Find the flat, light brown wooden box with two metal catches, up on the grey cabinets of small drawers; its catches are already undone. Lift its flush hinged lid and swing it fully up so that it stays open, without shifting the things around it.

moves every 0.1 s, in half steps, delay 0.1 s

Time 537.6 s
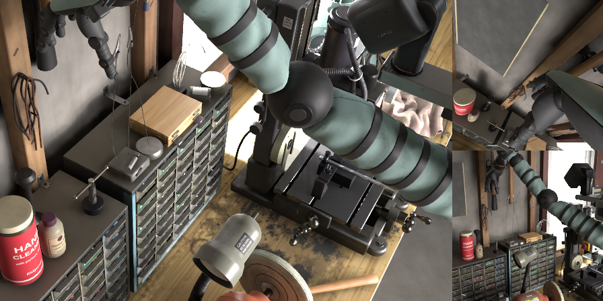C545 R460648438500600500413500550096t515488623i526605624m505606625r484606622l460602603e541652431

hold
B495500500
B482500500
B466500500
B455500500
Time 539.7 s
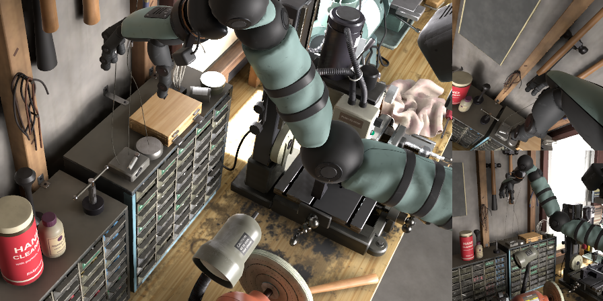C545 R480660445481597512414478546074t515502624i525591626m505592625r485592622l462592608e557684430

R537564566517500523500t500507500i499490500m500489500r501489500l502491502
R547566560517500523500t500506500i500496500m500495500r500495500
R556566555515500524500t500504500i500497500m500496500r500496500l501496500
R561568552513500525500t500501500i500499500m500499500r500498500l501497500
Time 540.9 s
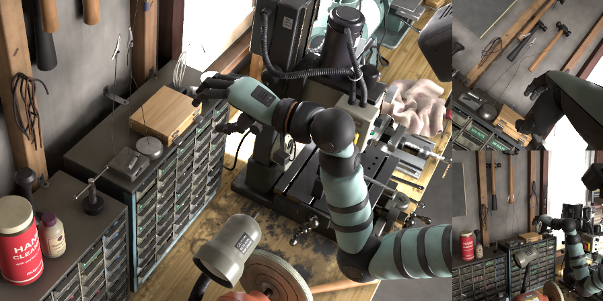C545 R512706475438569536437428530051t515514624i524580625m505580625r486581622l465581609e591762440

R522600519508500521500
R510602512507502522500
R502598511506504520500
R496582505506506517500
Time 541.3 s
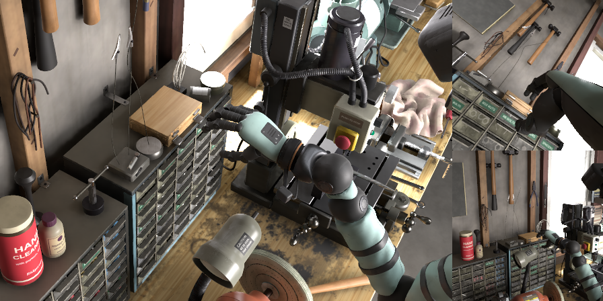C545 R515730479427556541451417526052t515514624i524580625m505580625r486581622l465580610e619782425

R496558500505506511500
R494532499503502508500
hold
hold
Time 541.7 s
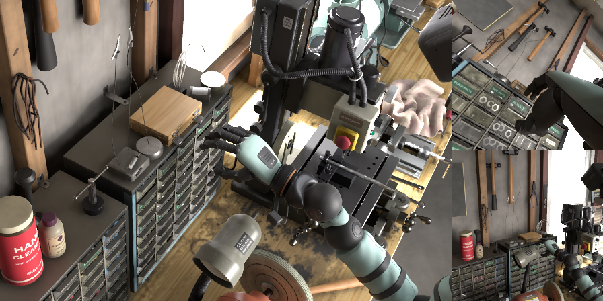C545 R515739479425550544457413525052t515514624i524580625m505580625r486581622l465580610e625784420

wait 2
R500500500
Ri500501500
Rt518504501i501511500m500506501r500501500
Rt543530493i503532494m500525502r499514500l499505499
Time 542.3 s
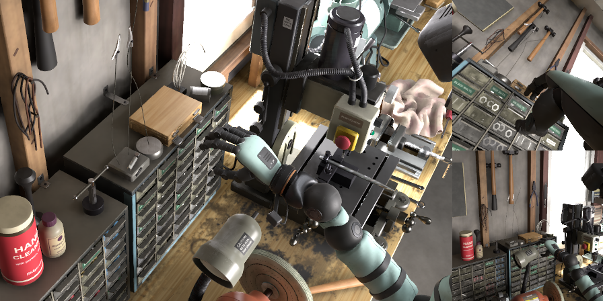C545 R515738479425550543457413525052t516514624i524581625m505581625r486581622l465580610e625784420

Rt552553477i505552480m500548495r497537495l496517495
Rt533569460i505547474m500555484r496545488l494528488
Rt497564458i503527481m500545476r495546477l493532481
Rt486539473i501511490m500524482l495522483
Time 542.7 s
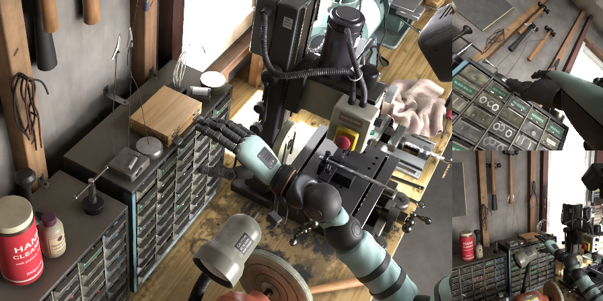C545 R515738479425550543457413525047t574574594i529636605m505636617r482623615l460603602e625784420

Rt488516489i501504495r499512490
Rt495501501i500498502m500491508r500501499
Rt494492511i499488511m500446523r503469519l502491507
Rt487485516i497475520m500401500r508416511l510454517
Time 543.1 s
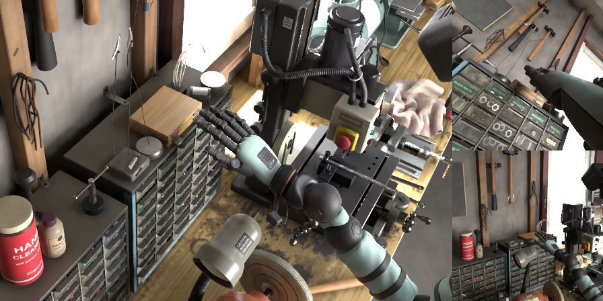C545 R515738479425550543457413525022t558598580i530638603m505634618r481635607l457617590e625784420

Rt478481514i497478516m500405451r508400469l516422493
Rt481485509m500446442r505433441l514432459
Rt488492503i499490505r501478452
Rt495496502
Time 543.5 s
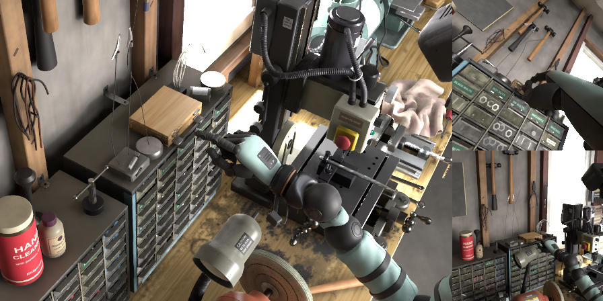C545 R515738479425550543457413525000t536580595i527615619m505539570r489537566l473536564e625784420

Rt497498501m500501494r500500494l500500494
Rr500501496l500501495
Rt499500499
hold
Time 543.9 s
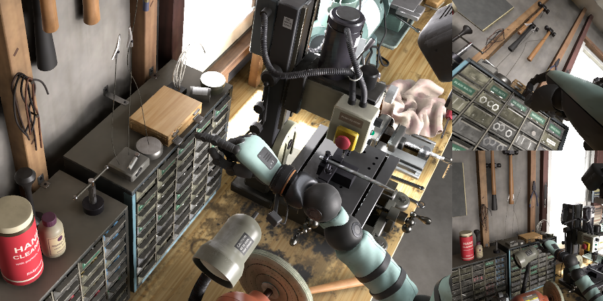C545 R515738479425550543457413525000t533578596i526610622m505540565r489537560l473536556e625784420

hold
hold
R485504498
R470510498
R467512500
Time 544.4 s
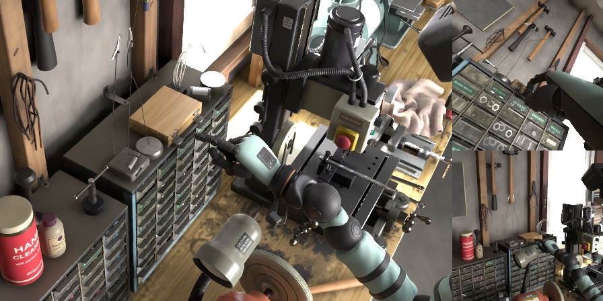C545 R512739479425550543457413525000t533578595i526610622m505540564r489537559l473536555e623784420

R472512504499502498500
R478510507
R485508507
R490506506
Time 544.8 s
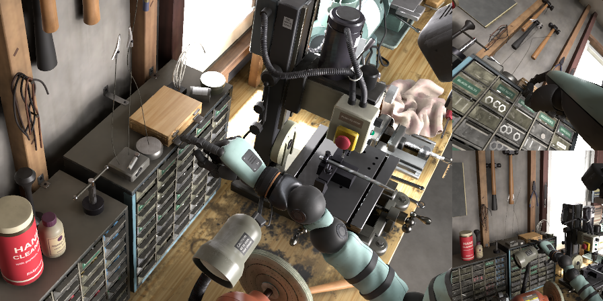C545 R507741480426550544456414526000t533578595i526610622m505540564r489537559l473536555e621783421

R490502506
R492500505
R495496503
R497490502
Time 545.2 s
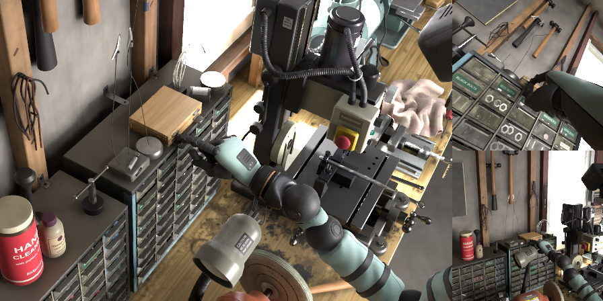C545 R505742481426551544456414526000t533578595i526610621m505540564r489537559l473536555e619782421

R498484501
R497476502i500501499
R495472503
R493466504
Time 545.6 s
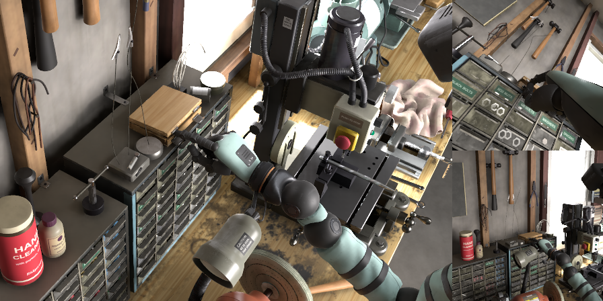C545 R504738481426550544456414526000t533578595i526609622m505540564r489537559l473536555e616781423

R490462506
R485454510
R480454513
R473456517
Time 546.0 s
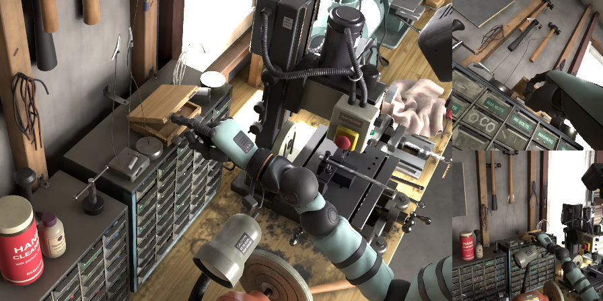C545 R501729483426551544456414526000t533578595i526610621m505540564r489537559l473536555e609777427

R467458519i500501500
R462462522
R460466523
R457474525
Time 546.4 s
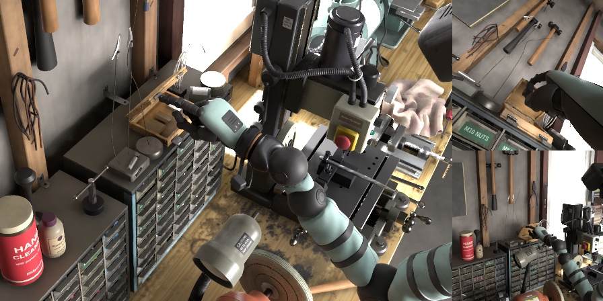C545 R495721487426551544456414526000t533578595i527611621m505540564r489537559l473536555e602773431

R455482526i500499500
R459490526
R464496522
R470500516
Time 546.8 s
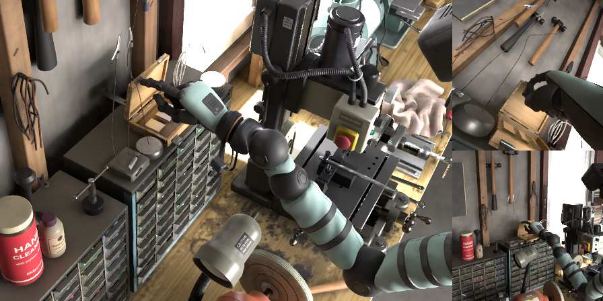C545 R484717493426551544456414526000t533578595i526610621m505540564r489537559l473536555e593765436

R475500513
R485502510
R492502505
R497502502
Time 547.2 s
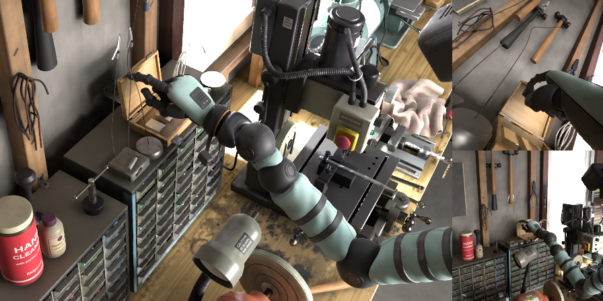C545 R480717496426550544456414526000t533578595i526610621m505540564r489537559l473536555e591762437

hold
hold
R520500487499500498500
R542502473498498497500
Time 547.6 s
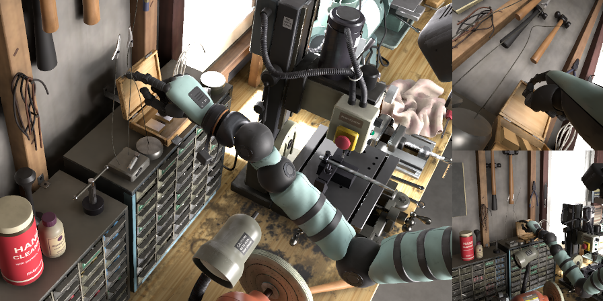C545 R481717495426551544456414526000t533578595i526610621m505540564r489537559l473536555e592763437

R565504461496498493500
R582500453493498493500
R587500447492498491500
R587502450494498490500
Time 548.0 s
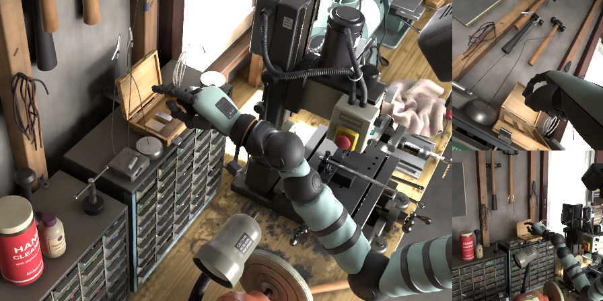C545 R496717487427556541452417528000t533578595i526610621m505540564r489537559l473536555e598769434

R583500452494498490500
R580500454494498490500
R560500464495498492500
R540502477497500495500
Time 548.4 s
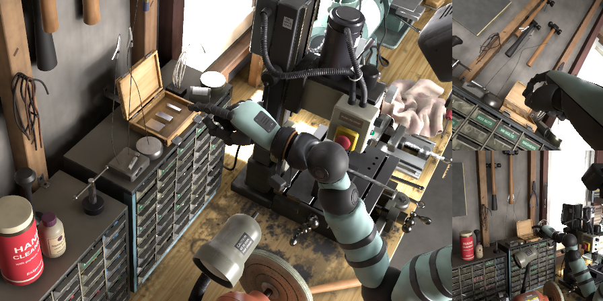C545 R513718476431562537446422531000t533578595i526610621m505540564r489537559l473536555e606775430

R519500488498500497500
R506500494
hold
hold
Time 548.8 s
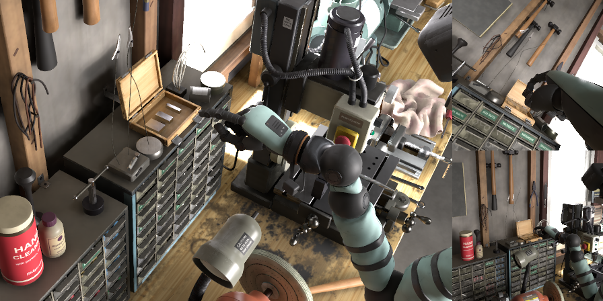C545 R517718474432564536445423532000t533578595i526610621m505540564r489537559l473536555e607776429

hold
hold
hold
hold
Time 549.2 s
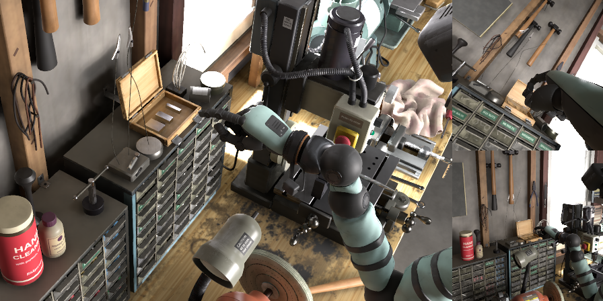C545 R517718474432564536445423532000t533578595i526610621m505540564r489537559l473536555e607776429

hold
hold
hold
hold
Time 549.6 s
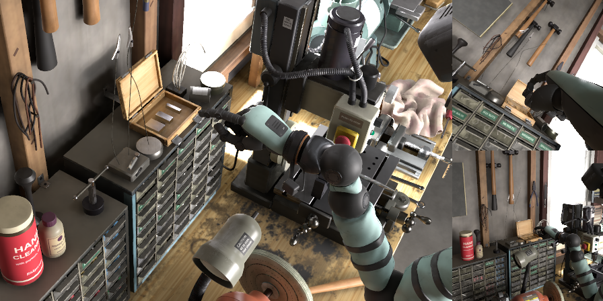C545 R517718474432564536445423532000t533578595i526610621m505540564r489537559l473536555e607776429

done
